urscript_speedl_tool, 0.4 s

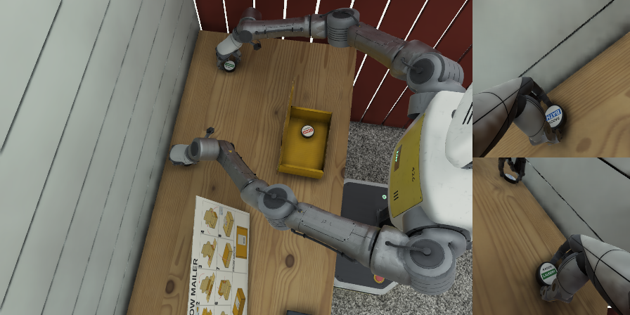R -127 1372 890, 0 100 0, -94 0 -33, 31, tips 13 18 134, 16 83 135, 7 47 80, -11 43 71. L -291 1372 480, 0 100 0, 98 0 -21, 31, tips 13 -17 134, 16 -82 135, 7 -47 81, -11 -43 72. Base. Camera 1388, -7 94 33, 100 7 0

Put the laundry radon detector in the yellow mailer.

speedl(in_tool([0.000, 0.000, 0.000, 0.00, 0.00, 0.00]), a=5) # right
rq_move(219) # right
set_thumb([-0.003, 0.012, -0.004]) # right
set_index([0.002, -0.018, -0.004]) # right
set_middle([0.000, 0.000, -0.009]) # right
set_ring([0.000, 0.000, -0.008]) # right
speedl(in_tool([0.000, 0.000, 0.000, 0.00, 0.00, 0.00]), a=5) # left
rq_move(218) # left
set_thumb([0.000, -0.011, -0.004]) # left
set_index([0.002, 0.018, -0.003]) # left
set_middle([0.000, 0.000, -0.011]) # left
set_ring([-0.001, 0.000, -0.008]) # left
set_base([0.000, 0.000, 0.000])
